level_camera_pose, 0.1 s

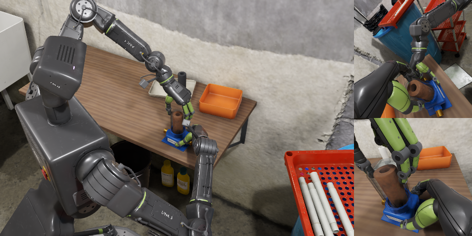R 17 1035 1039, -60 69 40, 54 -1 84, 63, tips 16 5 126, 24 83 126, 7 83 125, -10 43 56, -22 42 51. L -5 930 1052, -1 100 0, -85 0 53, 55, tips 16 -10 125, 24 -80 126, 6 -79 126, -10 -43 56, -22 -41 51. Base. Camera 1063, -1 67 74, 100 1 0
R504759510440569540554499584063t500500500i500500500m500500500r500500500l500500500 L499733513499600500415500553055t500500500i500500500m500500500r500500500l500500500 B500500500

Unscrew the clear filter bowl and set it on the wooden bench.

R504759510440569540554499584048t503538496i498477496m499480495r500499500 L499733513499600500428500570070t499509499i500489500m500489500r500502504l501501501
